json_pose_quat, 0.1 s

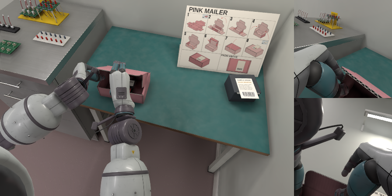R 567 -156 206, 86 31 -40, 41 3 91, 21, tips 21 30 153, 22 87 155, 8 55 93. L 616 -41 106, 59 -34 -74, -56 -83 -6, 0, tips 20 -46 153, 24 -70 155, 9 -56 79. Base. Camera 103 -372 740, 56 12 -82, 21 -98 0
{"right": {"position": [0.567, -0.156, 0.206], "rotation": [0.287, 0.520, 0.656, 0.466], "gripper": 0.021, "thumb": [0.021, 0.030, 0.153], "index": [0.022, 0.087, 0.155], "middle": [0.008, 0.055, 0.093]}, "left": {"position": [0.616, -0.041, 0.106], "rotation": [0.077, 0.887, -0.283, 0.356], "gripper": 0.000, "thumb": [0.020, -0.046, 0.153], "index": [0.024, -0.070, 0.155], "middle": [0.009, -0.056, 0.079]}, "base": [0.000, 0.000, 0.000]}

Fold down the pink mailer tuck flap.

{"right": {"position": [0.568, -0.156, 0.204], "rotation": [0.287, 0.521, 0.655, 0.466], "gripper": 0.020, "thumb": [0.021, 0.029, 0.153]}, "left": {"position": [0.616, -0.041, 0.104], "rotation": [0.078, 0.887, -0.286, 0.354], "thumb": [0.020, -0.058, 0.150], "index": [0.026, -0.057, 0.151]}}
